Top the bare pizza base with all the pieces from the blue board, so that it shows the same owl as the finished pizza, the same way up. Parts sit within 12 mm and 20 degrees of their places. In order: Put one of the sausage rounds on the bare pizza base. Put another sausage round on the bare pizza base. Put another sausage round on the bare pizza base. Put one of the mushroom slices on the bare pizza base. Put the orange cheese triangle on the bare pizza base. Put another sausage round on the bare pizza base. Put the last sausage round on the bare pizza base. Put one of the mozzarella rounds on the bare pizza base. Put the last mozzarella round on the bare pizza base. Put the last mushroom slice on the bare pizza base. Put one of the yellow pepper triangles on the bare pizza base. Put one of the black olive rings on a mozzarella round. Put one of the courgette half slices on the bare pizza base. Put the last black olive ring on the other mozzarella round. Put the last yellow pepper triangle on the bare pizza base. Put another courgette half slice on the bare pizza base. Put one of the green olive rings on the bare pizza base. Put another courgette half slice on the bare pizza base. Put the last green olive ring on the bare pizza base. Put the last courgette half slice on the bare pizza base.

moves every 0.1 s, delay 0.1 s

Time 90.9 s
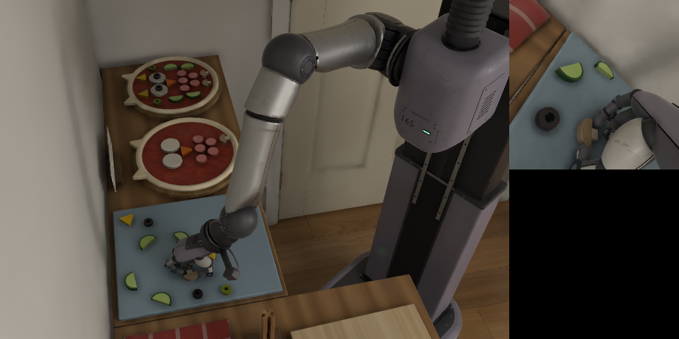C546 R469741409500600500401500510016t514519591i514560591m505537562r492534555e515638448

Rt500504500i500496500
Rt501505500i501495500
Ri501495500
R502499500i501495500
Rt500498500i500499500
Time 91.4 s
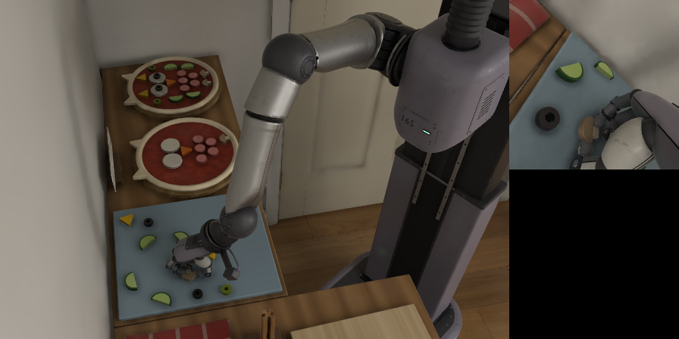C546 R469741409500600500401500510010t515523591i515555592m505536562r492534555e515638448

Rt499500499i500498499
Rt500504498i501496498m500500497r500500497
hold
Rt501505499i501494498m500500497
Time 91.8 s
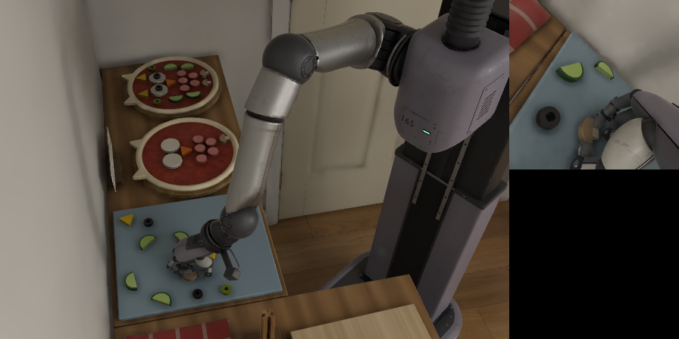C546 R469741409500600500401500510009t514523590i515554591m505537560r492534553e515638448

R501497500m500500497r500500498
R501495500t500505499i500494498r500500498
R501491500i500494498m500500497r500500498
R501487502500501500500t500506498r500500498
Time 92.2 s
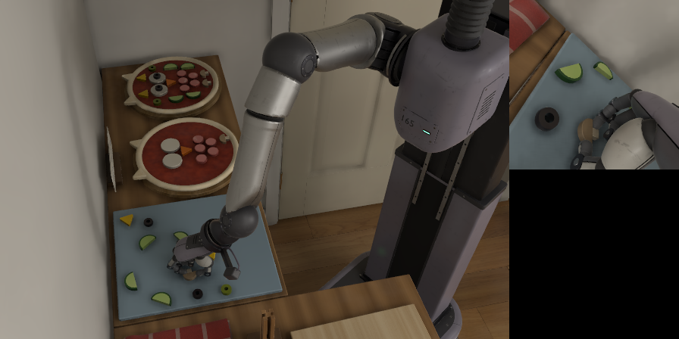C546 R469740409500600500401500510008t514524590i515553592m505537556r492534550e515637448

R503483510500507500500
R505480522500514500500i501494497m500500498r500501498e504479508
R509479541500525500500e505474511
R512479558500535500500e503472516
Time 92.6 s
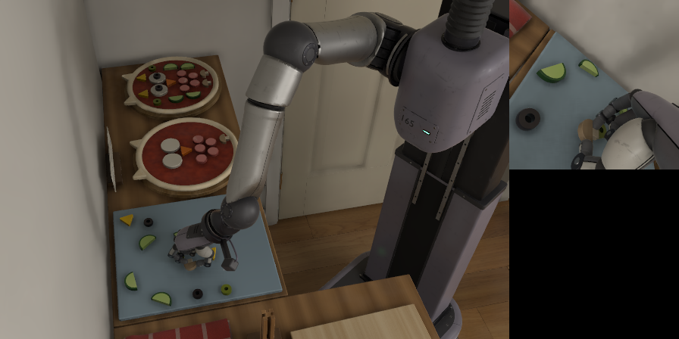C546 R470733418500600500404500528007t514524590i515553592m505537554r492535548e516631450

R514484571500543500500m500501499r500501499e499475520
R516491577500546500500e495480522
R516496580500548500500e492485523
R516498580501549500500e489489526
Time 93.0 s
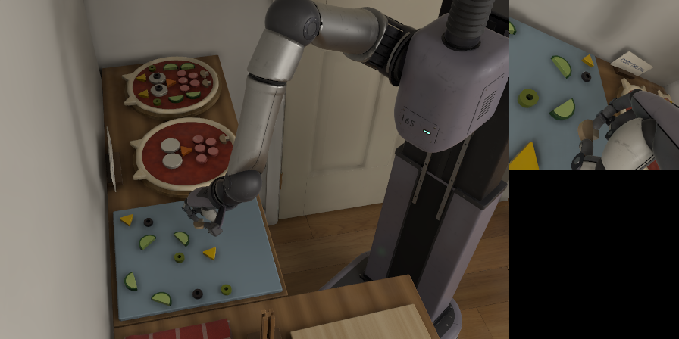C546 R475730443499600499431500573008t514525590i515552592m505538553r492536547e515623457

R516499581501549499500e487491530
R517500580501549499500
R517500580500548499500
R517500579501548500500
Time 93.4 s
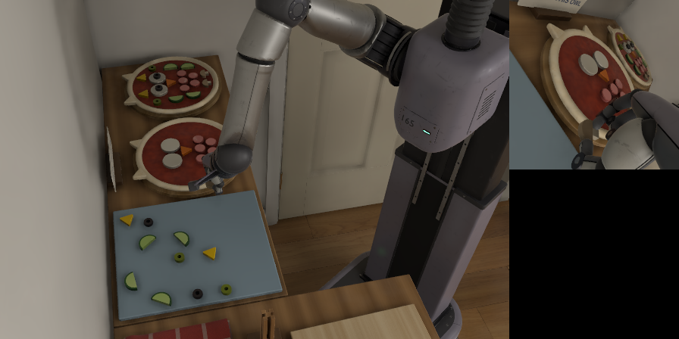C546 R480730470500600499481501598008t514525590i515552592m505538553r492536547e510620468

R515500573501544500500
R514502564501539500500
R511507548500530500500
R508511533500521500500
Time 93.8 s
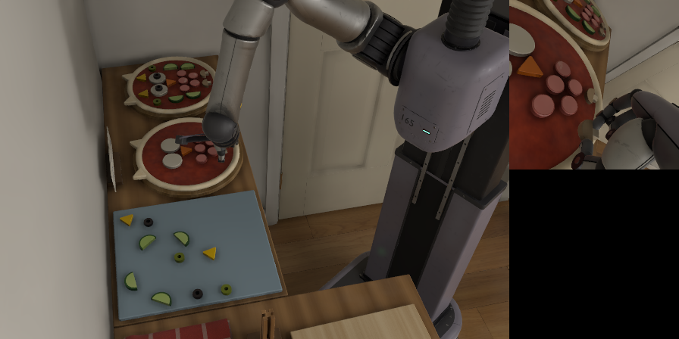C546 R484732491500600499525501597008t514525590i515552592m505538553r492536547e506620483

R505513518
R502513507501505500500e493511497
R501513502
R501512499
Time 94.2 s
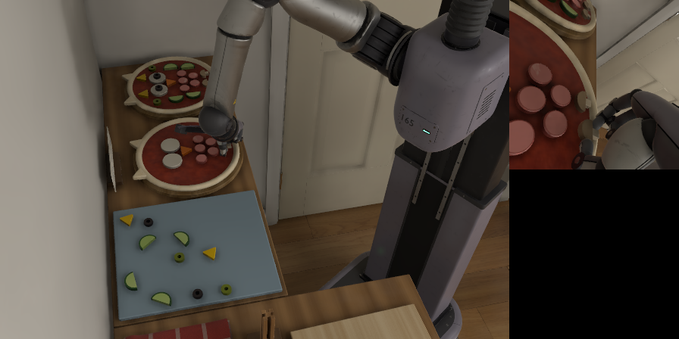C546 R484736494500600500531500595008t514525590i515552592m505538553r492536547e503623484

R501510499
R501506499
R501503500
hold
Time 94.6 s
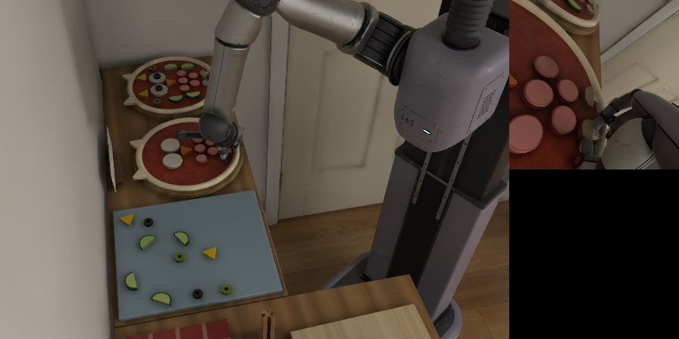C546 R484739494500600500531500595008t514525590i515552591m505538553r492536547e502626483

hold
hold
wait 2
R501500499
hold
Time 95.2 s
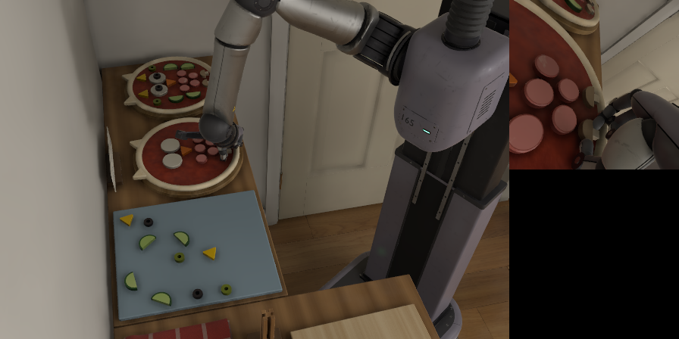C546 R484739494500600500531500595007t514525590i515552591m505538553r492536547e502626483

hold
hold
Rt500502500i500497499
Rt500499500i500499500
Rt500498500i500502500
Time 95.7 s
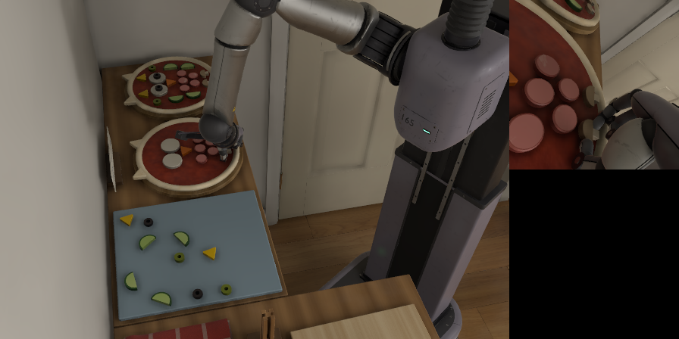C546 R484739494500600500531500595008t514525590i515552592m505538553r492536547e502626482

Rt500497500i500503500
Rt500496501i500504500
Rt499495500i499506500m500499502r500499502
Rt499497500m500500505r500499504
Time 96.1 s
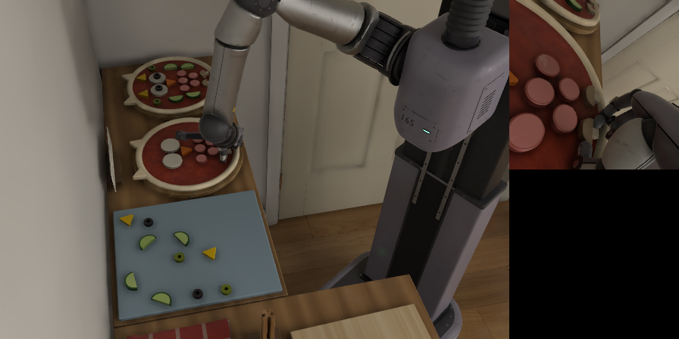C546 R484739494500600500531500595014t514521591i515556592m505538553r492536547e502626482

Rm500500505r500499504
Rm500500505r500499505
Ri500501500m500500504r500499504
R501498500m500500504
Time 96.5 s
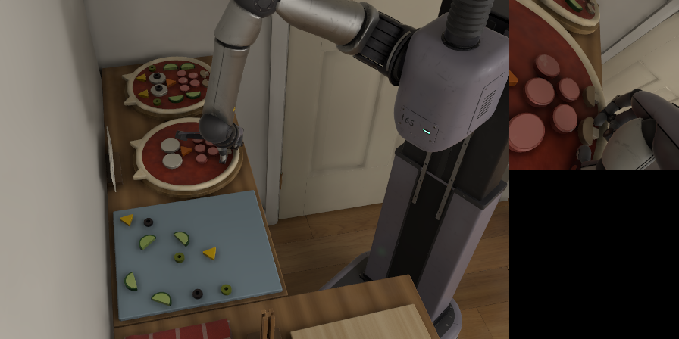C546 R484739494500600500531500595017t514518591i514560592m505537559r492534553e502626482

R501496500i500501500r500500502
R501492500
R501488500
R501484494500498500500
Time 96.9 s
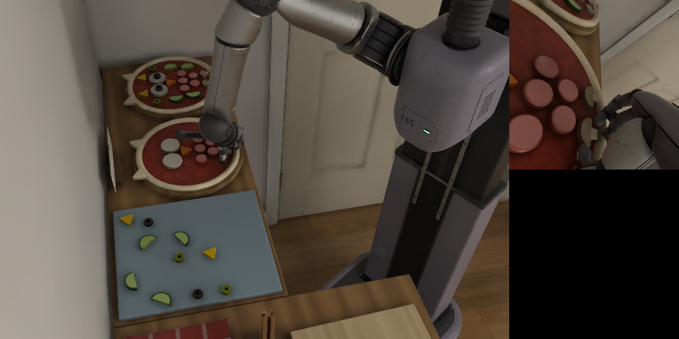C546 R484737494500600500531500595018t513518591i514561592m505537562r492534556e502624483

R500481484500495500500i500499500
R498482466500490500500
R496485448500485500500
R495491432500480500500e510502463
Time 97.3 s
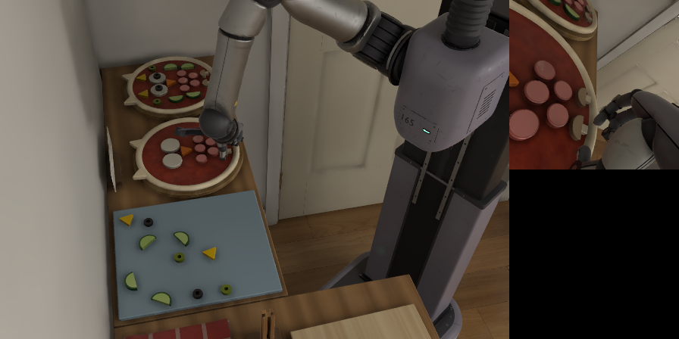C546 R484732487500600500524500597018t513518591i514560592m505537562r492534556e505621480

R494496423500477500500e511507457
R494498419500476500500
R495499419500476500500
R495499419500476500500
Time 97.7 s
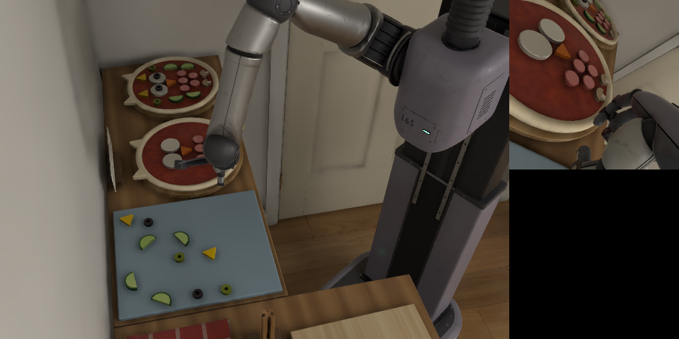C546 R481730458500600500495500600018t513518591i514560591m505537562r492534556e509624466

R495500419500476500500
R495500422499477500500
R496501429499479500500e513523466
R497504443499482500500
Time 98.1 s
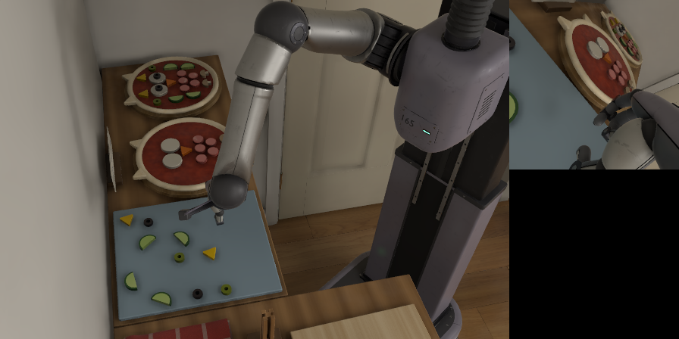C546 R480731432500600500468500595018t513518591i514560591m505537562r492534556e513632453

R498509458499487501500
R499510474499492501500
R499507487
hold
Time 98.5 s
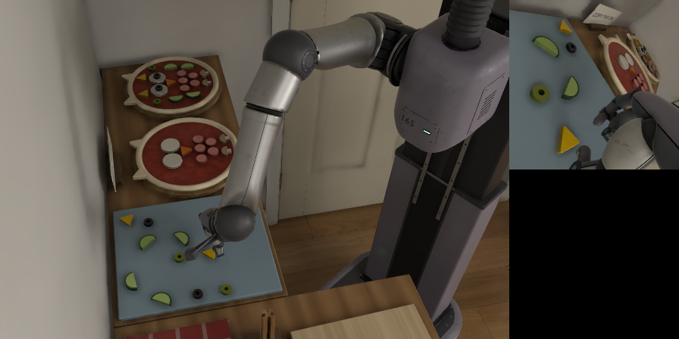C546 R479734420500600500457500590018t513518591i514560591m505537562r492534556e515638447

hold
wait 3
R501499501
hold
R501499501
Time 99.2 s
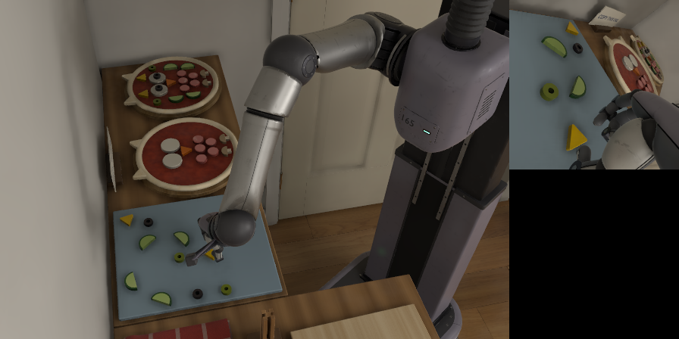C546 R479734421500600500457500590018t513518591i514560591m505537562r492534556e515638447

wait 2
R501505500
R501512501
R501517501
R501518501
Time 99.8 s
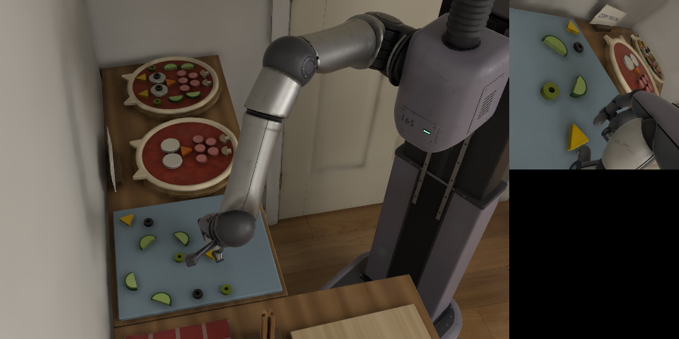C546 R479736421500600500457500590018t513518591i514560591m505537562r492534556e515641447

R501514500
R501510500
hold
hold
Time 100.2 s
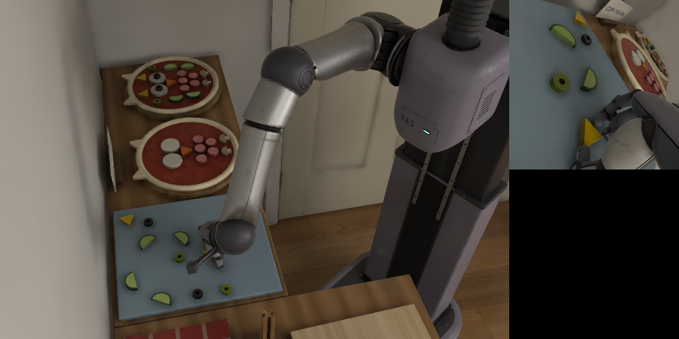C546 R478741421500600500457500590018t513518591i514560591m505537562r492534556e514644446

hold
hold
Rt501505500i501495500
hold
Ri501495500
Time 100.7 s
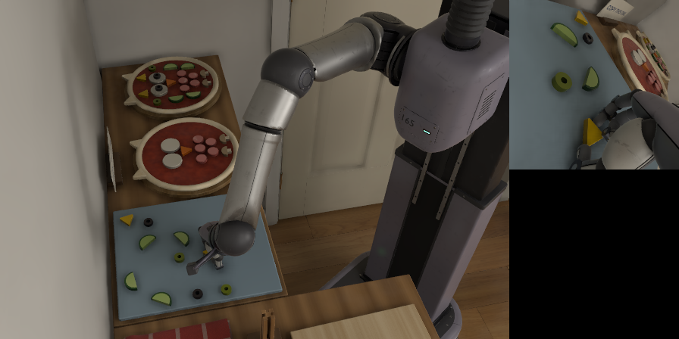C546 R478741421500600500457500590013t514521591i515557592m505537562r492534556e514644446

Rt500499499i500499499
Rt500501498i500497498m500500499r500500499
Rt500504498i500495498m500500497r500500497
R501498500
R501496500t501505499i501495499m500500497
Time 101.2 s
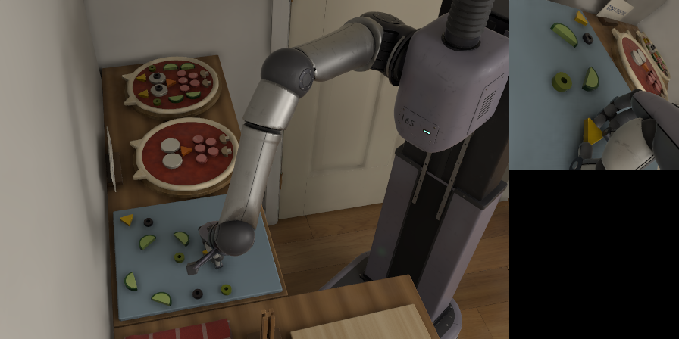C546 R478741421500600500457500590012t514522590i514555591m505537560r492534553e514644446

R501493500t501505499i501494498m500500497r500500498
R502489500t500505499r500500498
R502486500m500500497r500500498
R501484500
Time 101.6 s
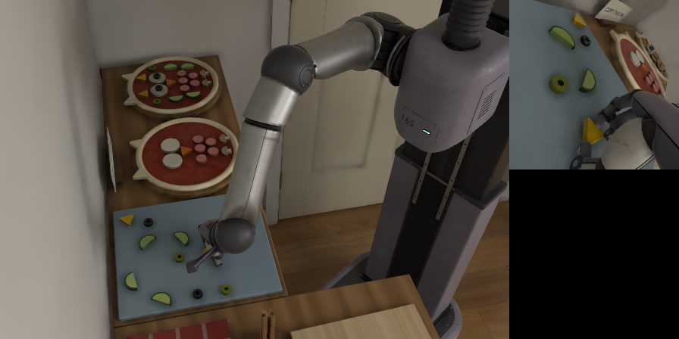C546 R479738421500600500457500590011t514522590i515555591m505537556r492534551e514642446

R501487501t500505498m500500498r500500498
Rm500500498r500500498
R501496500
Rm500501498r500501498
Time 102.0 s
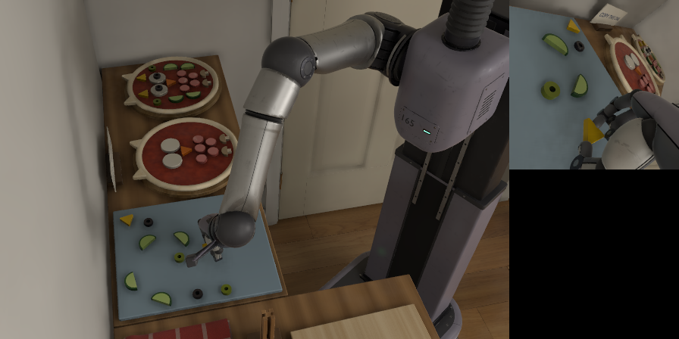C546 R479735421500600500457500590011t514523590i515555591m505537554r492534549e515639447

hold
hold
R496493509500499500500
R490487520500498500500r499501499
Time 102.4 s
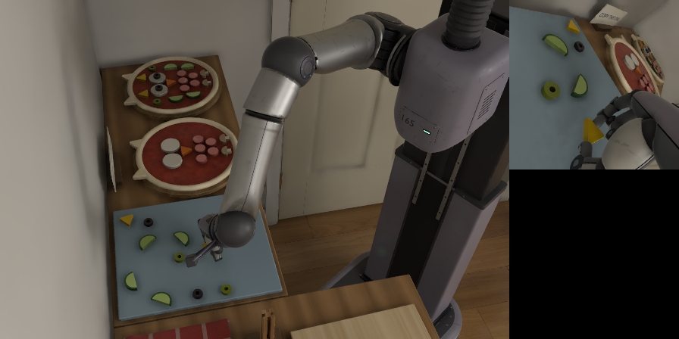C546 R478735421500600500457500590011t514523590i515555591m505538553r492535547e514639448

R480484537500496500500e492476522
R472486551500494500500e489475528
R467491561500492500500
R464495566500491500500
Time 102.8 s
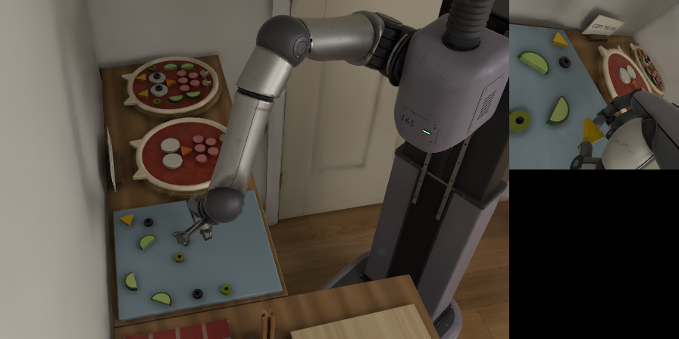C546 R470730436500600500451500587011t514523590i515555591m505538553r491536547e511631456

R463498568501491500500
R463499568501491500500
R463499568500491500500e487493537
R464499567500491500500
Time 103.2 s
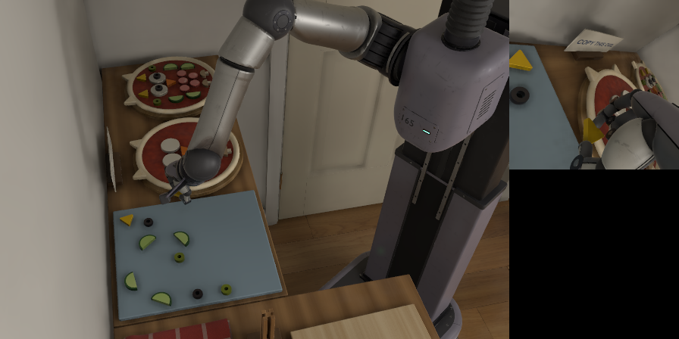C546 R456730459500600500442500582011t514523590i515555591m505538553r491536546e505627470

R467500562500492500500
R471502554501493501500
R478506541500494501500
R485510528
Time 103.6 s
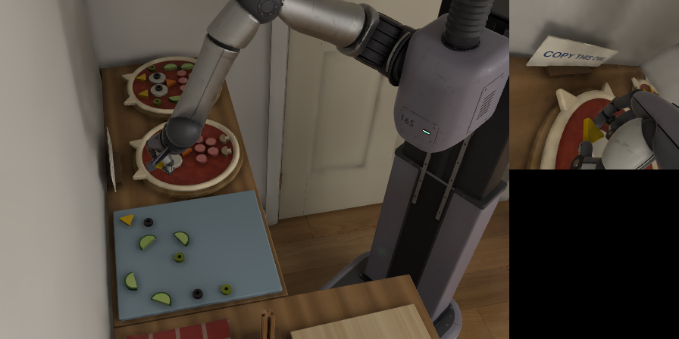C546 R446731478500600500435500576011t514523590i515555591m505538553r491536546e502627481

R492513515
R497513506
R500513502
R501511500
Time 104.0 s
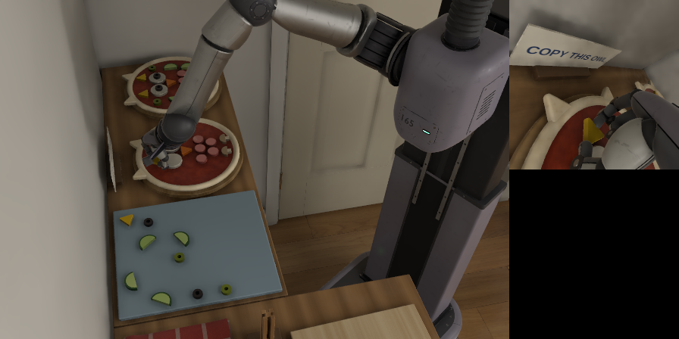C546 R443736482500600500434500575011t514523590i514555592m505538553r491536546e500631482

R502509500
R501506499
hold
R501501499
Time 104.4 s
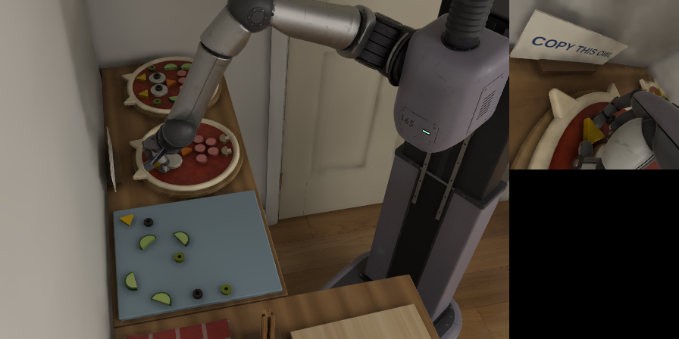C546 R443739482500600500434500575011t514523590i514555592m505538553r491536546e499633481

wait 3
Rt500503499i501495498
Rt500501500i500498500
Rt500499500i500501500
Rt500498500i500502500
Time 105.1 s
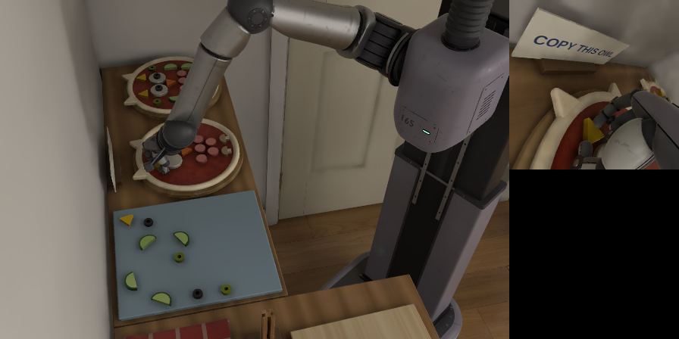C546 R443739482500600500434500575012t514522591i514556592m505538553r491536546e499633481

Rt500496500i500503499
hold
Ri500502500
Rm500499504r500499504
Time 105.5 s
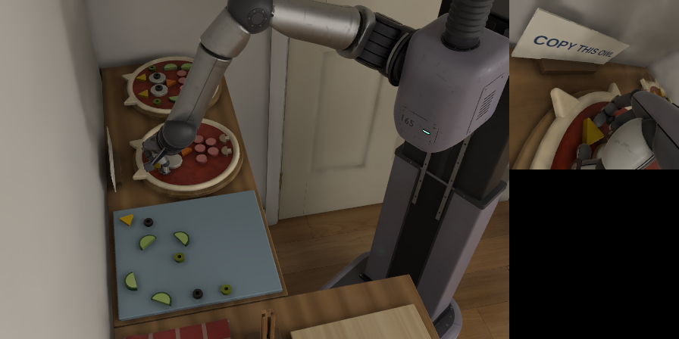C546 R443739482500600500434500575017t514519591i514559591m505538553r491536546e499633481

Rm500500505r501498506
R501497500m500500505r501498507
R501494500m500500505
R501489500m500499504r500500503
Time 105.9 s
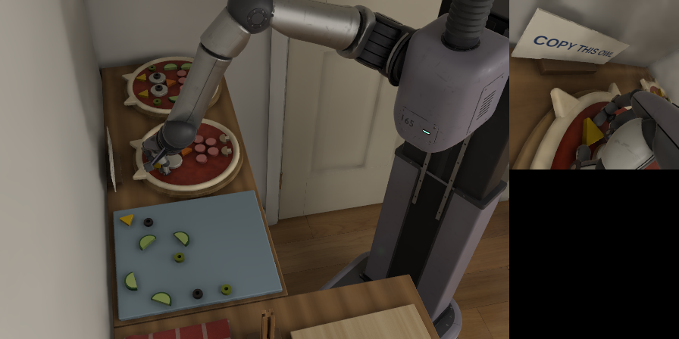C546 R443738482500600500434500575018t514518591i514560592m505538559r492533554e499632481

R501485498m500499503
R502482491500499500500
R502481480m500500501e506490494
R501484463e505496484
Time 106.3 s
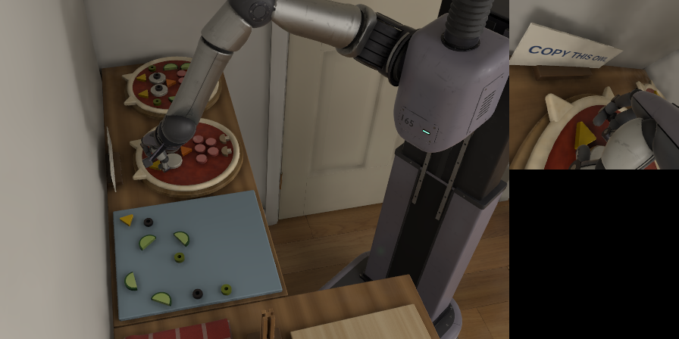C546 R443734480500600499434500575017t514518591i514560592m505537562r492534555e501629481

R500488447501499500500
R500493436
R500497432500498500500
R501500436
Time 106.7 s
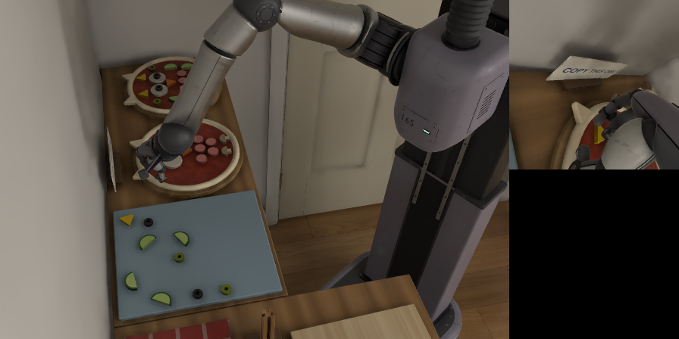C546 R443730463500600500433500574017t514518591i514560592m505537562r492534555e502631473

R501503444
R501507457500499500500
R501510470
R501508484
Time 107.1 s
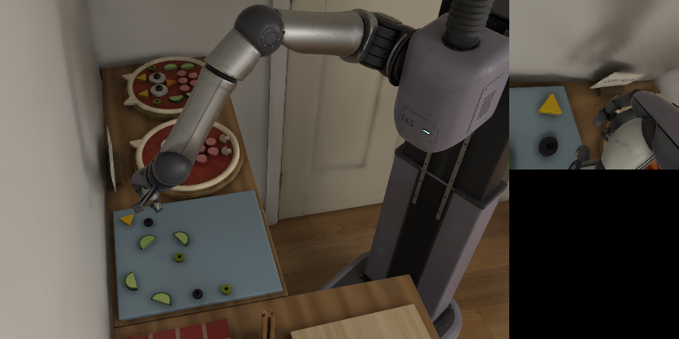C546 R443732445500600500432500573017t514518591i514560592m505537562r492534555e502639465

R501504493
hold
hold
R502499500
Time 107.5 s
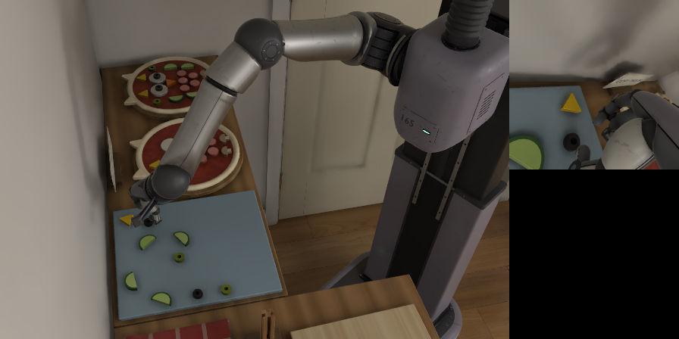C546 R443734442500600500432500573017t514518591i514560592m505537562r492534555e502640463

hold
R502503500t500502499i500498499
R502509499t500505499i500496499m500500498r500500499
R502515499t500502500i500499500m500499500r500500501
R502517499m500500501r500500501
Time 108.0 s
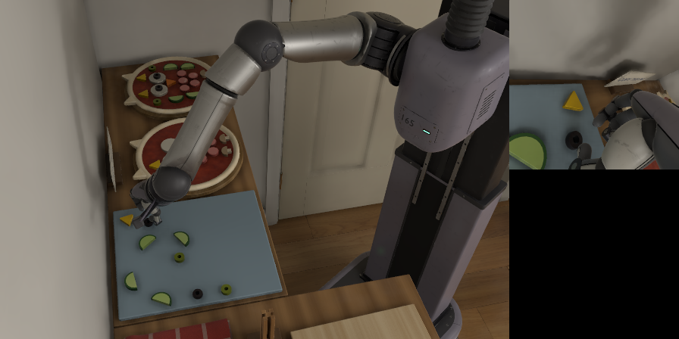C546 R443736442500600500432500573013t514521590i514557591m505537561r492534555e502642463

R501515499
R501511499
R501506500
hold
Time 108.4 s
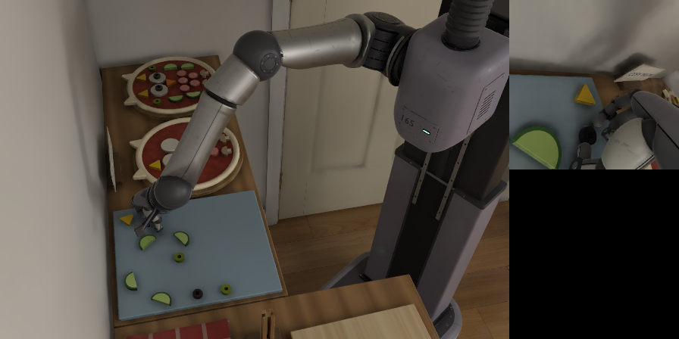C546 R443741442500600500432500573014t514521591i514558591m505537563r492534556e502646462

hold
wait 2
Rt500504500i500496500
Rt500505500i500495500
hold
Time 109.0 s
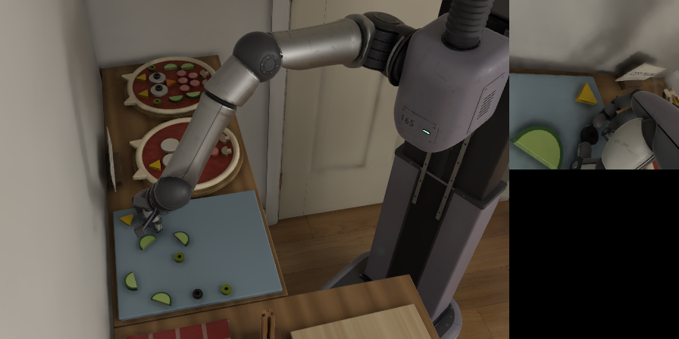C546 R443741442500600500432500573010t514523591i514555592m505537563r492534556e502646462

Ri500495500
Rt500499499i500498499r500500499
Rt501501498i501496498m500500498r500500498
Rt501504498m500500497r500500497
R502497499
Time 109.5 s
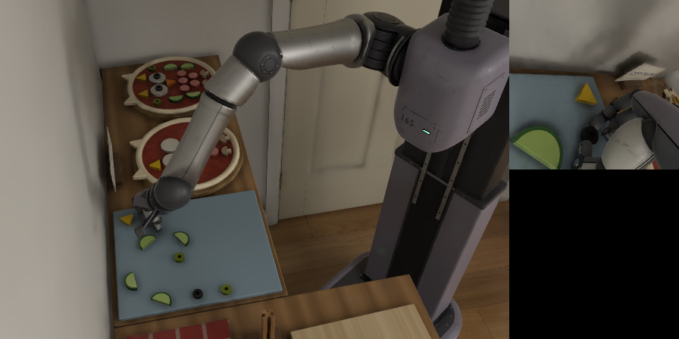C546 R443741442500600500432500573008t515524590i515553591m505537561r492534554e502646462

R502495499t500505499i501495499m500500497r500500498
R502491499i501495498r500500498
R501487502t500505499i501495498m500500497r500500498
R502483511i500494498r500500498
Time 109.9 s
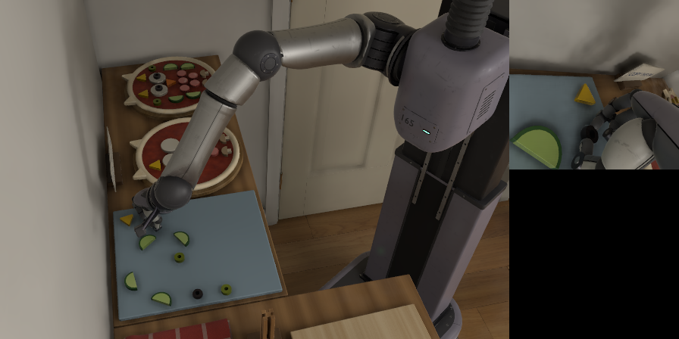C546 R444740442500600500432500573007t515525590i515552591m505537558r492534552e502644462

R504480523m500500497r500500498e502473513
R506478541t501505498r500500498e502465521
R508478558e503460529
R509484571t500506498m500500498r500501498
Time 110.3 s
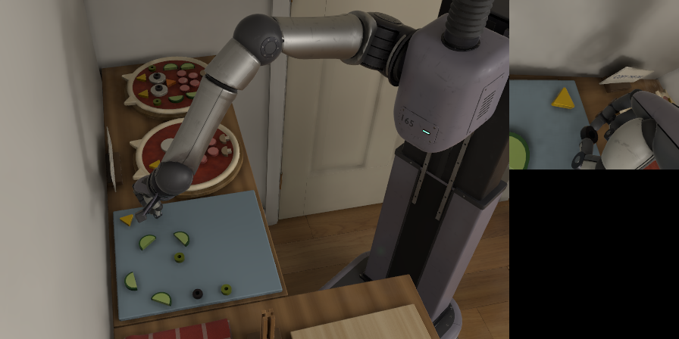C546 R444733450500600500432500573006t515526590i515551592m505537555r492534549e502634469

R510490577
R511496579
R511498578
R510499572i501494497m500501499r500501499
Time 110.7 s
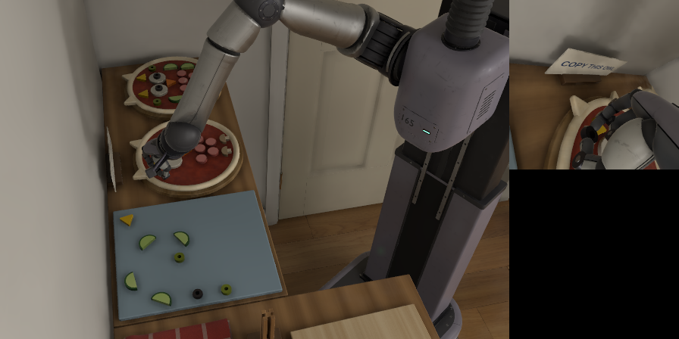C546 R447730476500600500432500573005t514526590i515551592m505537553r492535548e503625481

R509500564e502490522
R507502548
R505504533
R503508517
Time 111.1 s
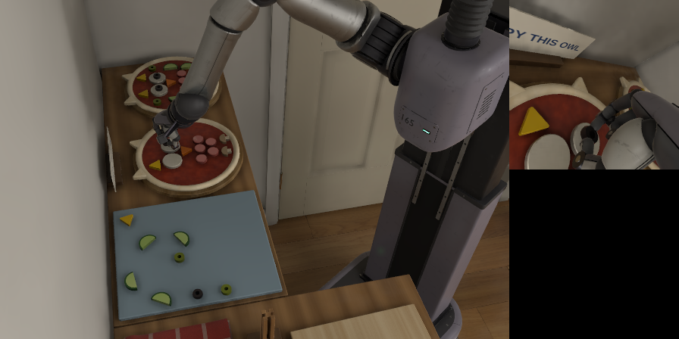C546 R449731498500600500432500573006t514526590i515551592m505538552r492536547e503622487

R502511508
R501512502
R501511500
R501509500
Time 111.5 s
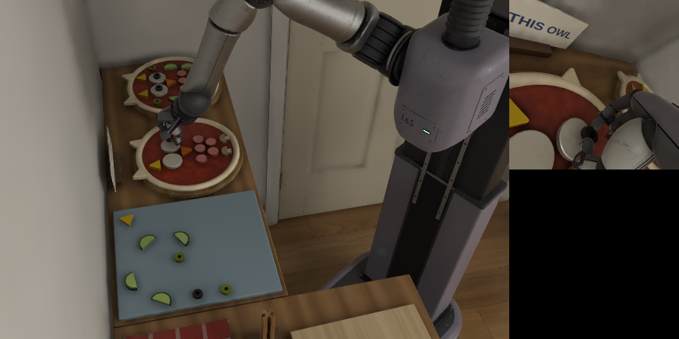C546 R450735500500600500432500573006t514526590i515551592m505538552r492536547e501625487

R501506499
hold
R501501499
hold
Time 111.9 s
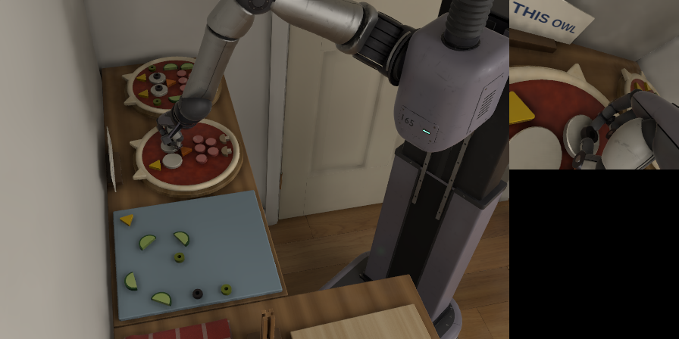C546 R450737500500600500432500573006t514526590i515551592m505538552r492536547e501627487

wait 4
R501499499
hold
hold
Rt500502499i500497498
Rt500499500i500499500
Rt500498500i500502500
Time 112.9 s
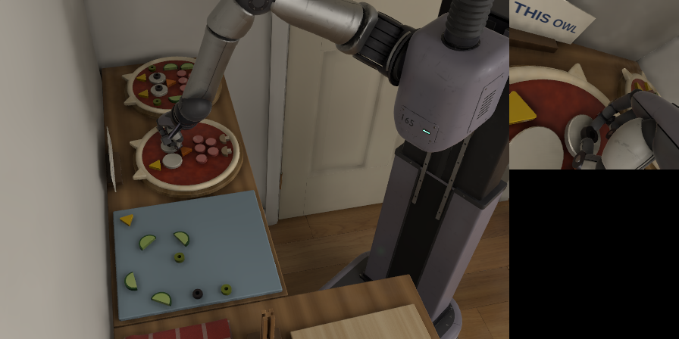C546 R450737500500600500432500573006t514526590i515551592m505538552r492536547e501627487

Rt500497500i500503500
Rt500496501i500504500
Rt499496500i499505500m500499502r500499502
Rt500498500m500500505r500499504
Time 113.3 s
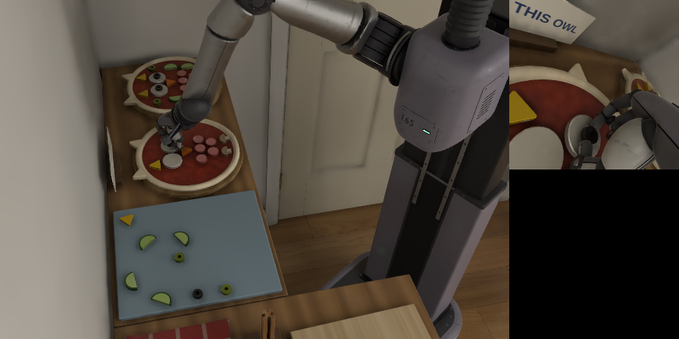C546 R450737500500600500432500573013t514521591i515556592m505538553r492536547e501627487

Rm500500506r500499504
R501498500m500500505r500499505
R501496500m500500504r500499505
R501492500m500499504
